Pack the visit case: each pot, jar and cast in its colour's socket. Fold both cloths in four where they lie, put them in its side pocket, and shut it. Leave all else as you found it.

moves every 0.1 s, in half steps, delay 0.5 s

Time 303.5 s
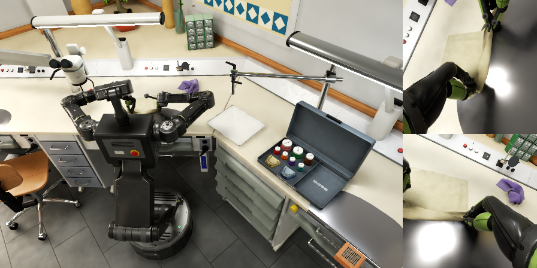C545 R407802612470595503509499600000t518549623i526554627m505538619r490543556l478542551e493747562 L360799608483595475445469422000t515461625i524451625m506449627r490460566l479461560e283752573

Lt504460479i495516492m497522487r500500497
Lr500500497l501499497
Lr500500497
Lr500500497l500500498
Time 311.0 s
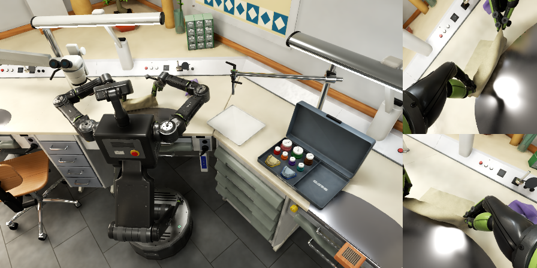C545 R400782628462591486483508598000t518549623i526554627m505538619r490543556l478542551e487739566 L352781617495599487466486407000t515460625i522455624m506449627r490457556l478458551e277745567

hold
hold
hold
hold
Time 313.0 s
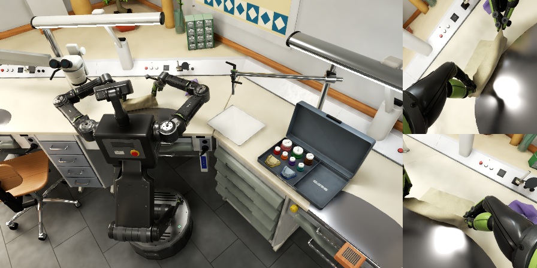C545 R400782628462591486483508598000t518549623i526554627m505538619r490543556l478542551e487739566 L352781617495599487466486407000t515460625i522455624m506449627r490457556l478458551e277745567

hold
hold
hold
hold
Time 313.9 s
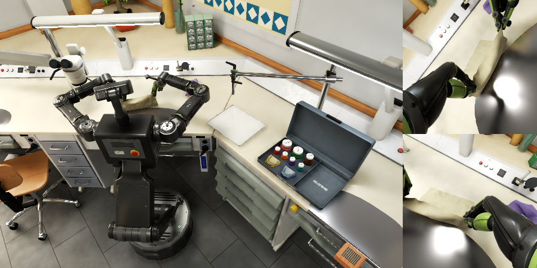C545 R400782628462591486483508598000t518549623i526554627m505538619r490543556l478542551e487739566 L352781617495599487466486407000t515460625i522455624m506449627r490457556l478458551e277745567

hold
hold
hold
hold
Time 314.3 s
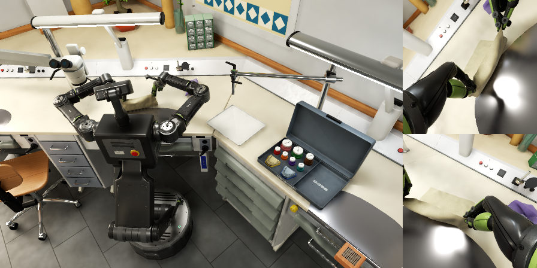C545 R400782628462591486483508598000t518549623i526554627m505538619r490543556l478542551e487739566 L352781617495599487466486407000t515460625i522455624m506449627r490457556l478458551e277745567

hold
hold
hold
hold
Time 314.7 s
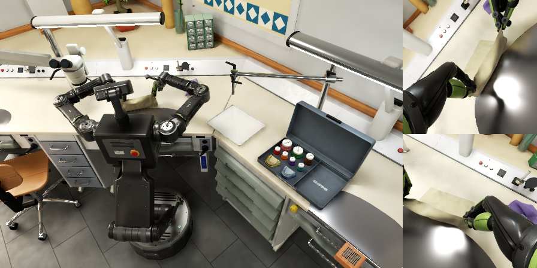C545 R400782628462591486483508598000t518549623i526554627m505538619r490543556l478542551e487739566 L352781617495599487466486407000t515460625i522455624m506449627r490457556l478458551e277745567

hold
hold
hold
hold
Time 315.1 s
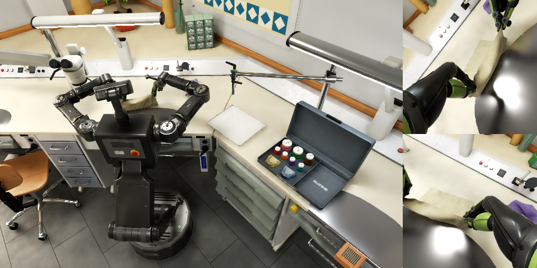C545 R400782628462591486483508598000t518549623i526554627m505538619r490543556l478542551e487739566 L352781617495599487466486407000t515460625i522455624m506449627r490457556l478458551e277745567

hold
hold
hold
hold
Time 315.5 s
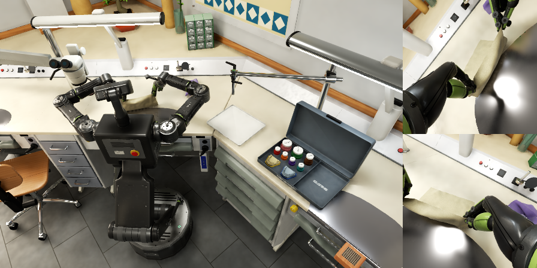C545 R400782628462591486483508598000t518549623i526554627m505538619r490543556l478542551e487739566 L352781617495599487466486407000t515460625i522455624m506449627r490457556l478458551e277745567

hold
hold
hold
hold
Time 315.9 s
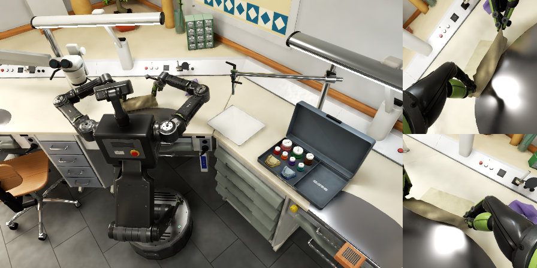C545 R400782628462591486483508598000t518549623i526554627m505538619r490543556l478542551e487739566 L352781617495599487466486407000t515460625i522455624m506449627r490457556l478458551e277745567

hold
hold
hold
hold
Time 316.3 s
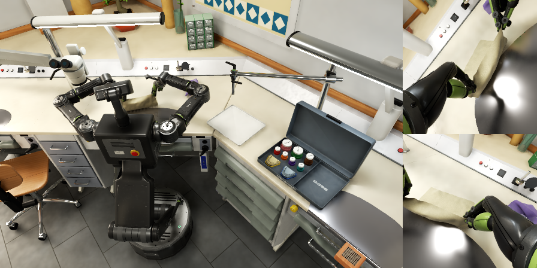C545 R400782628462591486483508598000t518549623i526554627m505538619r490543556l478542551e487739566 L352781617495599487466486407000t515460625i522455624m506449627r490457556l478458551e277745567

hold
hold
hold
hold
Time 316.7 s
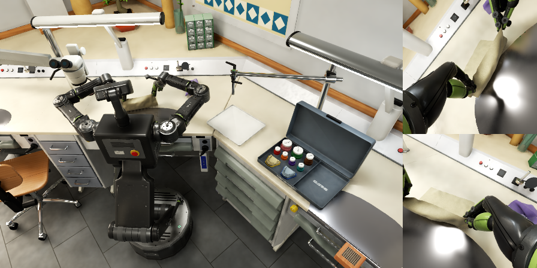C545 R400782628462591486483508598000t518549623i526554627m505538619r490543556l478542551e487739566 L352781617495599487466486407000t515460625i522455624m506449627r490457556l478458551e277745567

hold
hold
hold
hold
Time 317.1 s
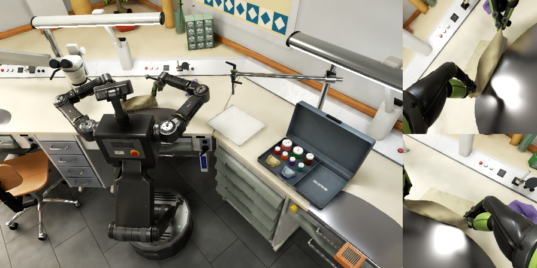C545 R400782628462591486483508598000t518549623i526554627m505538619r490543556l478542551e487739566 L352781617495599487466486407000t515460625i522455624m506449627r490457556l478458551e277745567

hold
hold
hold
hold
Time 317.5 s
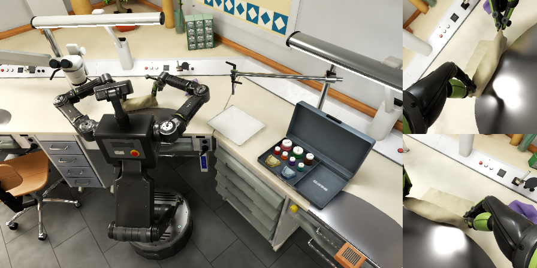C545 R400782628462591486483508598000t518549623i526554627m505538619r490543556l478542551e487739566 L352781617495599487466486407000t514460625i522455624m506449627r490457556l478458551e277745567

hold
hold
hold
hold
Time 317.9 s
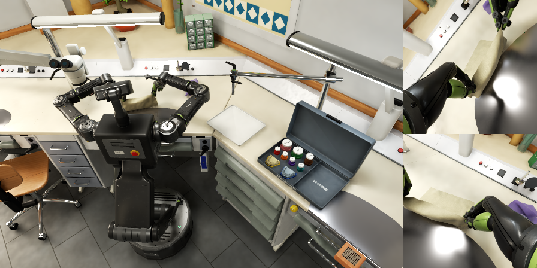C545 R400782628462591486483508598000t518549623i526554627m505538619r490543556l478542551e487739566 L352781617495599487466486407000t514460625i522455624m506449627r490457556l478458551e277745567

hold
hold
hold
hold
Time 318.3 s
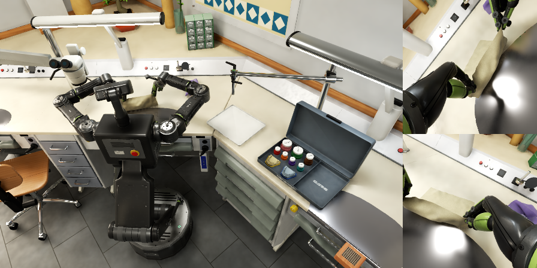C545 R400782628462591486483508598000t518549623i526554627m505538619r490543556l478542551e487739566 L352781617495599487466486407000t514460625i522455624m506449627r490457556l478458551e277745567

hold
hold
hold
hold
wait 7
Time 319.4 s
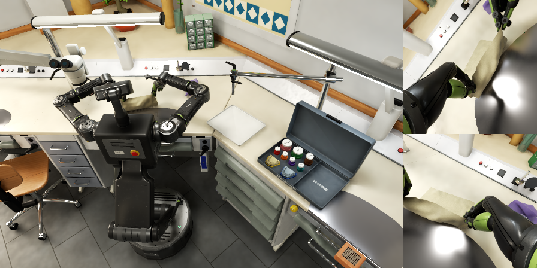C545 R400782628462591486483508598000t518549623i526554627m505538619r490543556l478542551e487739566 L352781617495599487466486407000t514460625i522455624m506449627r490457556l478458551e277745567

hold
hold
hold
hold
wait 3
